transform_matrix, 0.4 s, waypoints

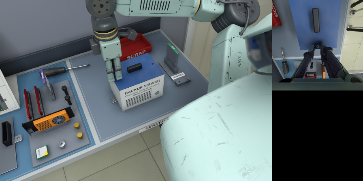R 576 133 134, 0 0 -100, -100 7 0, 18. Camera 104 249 611, 60 -24 -77, -42 -91 -4
matrix: -0.071 -0.997 0.002 0.576 -0.997 0.071 -0.004 0.133 0.004 -0.002 -1.000 0.134; gripper: 0.018

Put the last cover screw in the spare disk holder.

matrix: -0.878 -0.479 -0.002 0.581 -0.479 0.878 -0.004 0.130 0.004 -0.002 -1.000 0.134
